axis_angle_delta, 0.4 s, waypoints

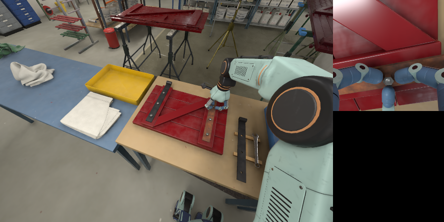R 526 200 46, -1 0 -100, 81 -58 -1, 19, tips 0 -17 132, 15 9 132, -15 9 133. Base. Camera 40 243 582, 52 27 -81, 46 -89 0

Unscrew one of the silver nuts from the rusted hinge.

position: 0.0 0.1 0.0; rotation: -0.01 0.00 -1.00 54.9; gripper: 1.9; index: -0.1 -0.1 0.0; middle: 0.0 0.0 0.0
base: 0.0 0.0 0.0
